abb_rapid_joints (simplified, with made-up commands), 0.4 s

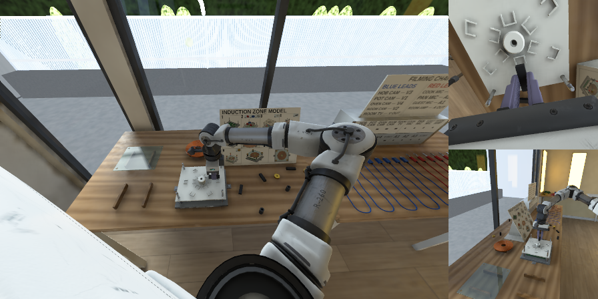R joints 21 106 -100 117 -79 75 -25, 594 256 94, 0 -1 -100, 88 47 0, 14. Torso joints 672. Base. Camera 245 37 629, 66 32 -68, 44 -90 0
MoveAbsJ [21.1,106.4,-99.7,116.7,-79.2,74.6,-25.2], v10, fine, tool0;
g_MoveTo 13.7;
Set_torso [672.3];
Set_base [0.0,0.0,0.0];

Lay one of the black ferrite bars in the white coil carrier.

MoveAbsJ [20.3,105.2,-101.2,116.7,-80.7,73.5,-25.3], v40, fine, tool0;
g_MoveTo 0.4;
